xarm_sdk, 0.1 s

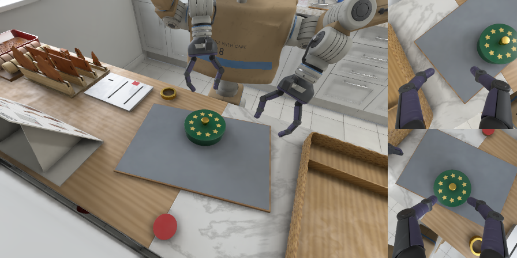R 382 -37 1038, 43 22 -88, 46 -89 0, 60, tips 0 -39 146, 0 38 146. L 450 190 1008, 40 -29 -87, -57 -82 1, 73, tips 0 45 146, 0 -45 147. Base. Camera 877 85 1427, -61 -19 -77, -31 95 1
right.set_servo_cartesian([382.4, -36.8, 1038.3, -180.0, -28.9, 27.6])
right.set_gripper_position(402)
right.move_thumb(0.0, -38.6, 145.7)
right.move_index(0.0, 37.7, 146.4)
left.set_servo_cartesian([449.9, 190.2, 1008.2, 179.4, -29.5, -34.6])
left.set_gripper_position(493)
left.move_thumb(0.0, 45.1, 146.0)
left.move_index(0.0, -44.7, 146.6)
base.move(0.0, 0.0, 0.0)

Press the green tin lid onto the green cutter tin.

finish()
